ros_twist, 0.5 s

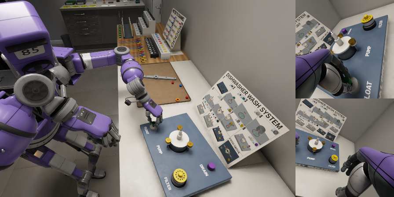R 421 -239 332, 0 0 -100, 100 0 0, 39, tips 15 20 125, 24 74 126, 6 74 126, -10 40 66. L 555 41 92, 0 0 -100, -93 36 0, 12, tips 15 -32 125, 23 -60 126, 6 -59 125, -11 -44 56. Base. Camera 583 -484 730, -8 74 -66, 99 10 -1

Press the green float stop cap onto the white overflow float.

right_twist: {linear: {x: 0.000, y: 0.000, z: 0.000}, angular: {x: 0.00, y: 0.00, z: 0.00}}
right_gripper: {position: 0.040}
right_thumb: {thumb_x: 0.000, thumb_y: 0.000, thumb_z: 0.000}
right_index: {index_x: 0.000, index_y: 0.000, index_z: 0.000}
right_middle: {middle_x: 0.000, middle_y: 0.000, middle_z: 0.000}
right_ring: {ring_x: 0.000, ring_y: 0.000, ring_z: 0.000}
left_twist: {linear: {x: 0.001, y: 0.001, z: -0.006}, angular: {x: 0.00, y: 0.00, z: 0.00}}
left_gripper: {position: 0.000}
left_thumb: {thumb_x: 0.002, thumb_y: -0.014, thumb_z: -0.008}
left_index: {index_x: -0.001, index_y: 0.007, index_z: -0.004}
left_middle: {middle_x: -0.001, middle_y: 0.006, middle_z: -0.001}
left_ring: {ring_x: 0.000, ring_y: 0.000, ring_z: 0.000}
cmd_vel: {linear: {x: 0.000, y: 0.000}, angular: {z: 0.000}}
